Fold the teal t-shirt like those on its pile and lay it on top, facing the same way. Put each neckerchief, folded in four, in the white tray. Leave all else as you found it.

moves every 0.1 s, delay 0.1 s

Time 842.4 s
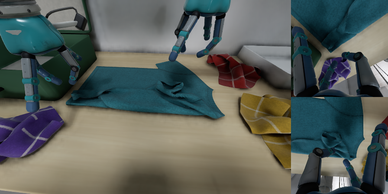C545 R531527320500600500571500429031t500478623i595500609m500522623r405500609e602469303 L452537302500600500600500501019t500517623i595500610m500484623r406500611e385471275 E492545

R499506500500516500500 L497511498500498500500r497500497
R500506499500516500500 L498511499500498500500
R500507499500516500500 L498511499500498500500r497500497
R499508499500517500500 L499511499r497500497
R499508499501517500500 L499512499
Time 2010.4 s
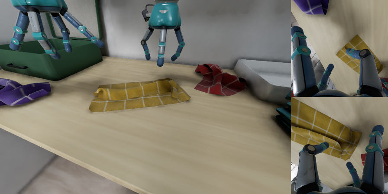C536 R513523335501600500599499483063t500458623i592500612m500535622r406500611e573459296 L449514319500600500486500599048t500531623i596500609m500469623r405500609e385453286 E502536

R488504499500495500500 L495496498
R489504499500496500500r498500498 L495496498
R490504499500496500500i503500497 L495496497
R490504499500495500500t500506500i503500497m500494500 L495497497
R490504499500495500500m500495500 L494497498
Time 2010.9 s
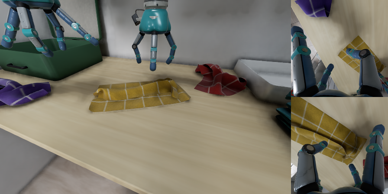C536 R507525335501600500600499492079t500454623i593500611m500546623r406500611e567461296 L446512319500600500487500599048t500531623i596500609m500469623r405500609e383452284 E502536

R490505499500495500500t500510499i502500498m500485498r499500499 L494496498
R491506500500495500500t500504500i504500497m500496500r498500498 L494496497
R491508500500495500500t500505500m500495500 L495497497
R491509500501495500500t500509498i503500497m500489498r498500498 L495497497
R491509499501495500500t500501500i503500498m500500501 L494497498
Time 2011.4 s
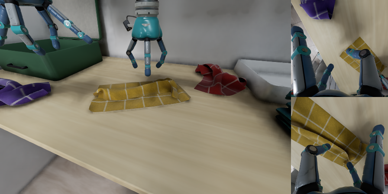C536 R501529336501600500600499502060t500463623i593500611m500537623r407500611e561464296 L443511318500600500487500599048t500531623i596500609m500469623r405500609e380452282 E502536

R492509500500495500500t500500501i503500497m500501501r497500497 L494497498
R492510500500495501500i503500497 L495497497
R493509500500495501500 L495497497
R494508500500496500500 L495498498
R495506499500497500500 L496498498
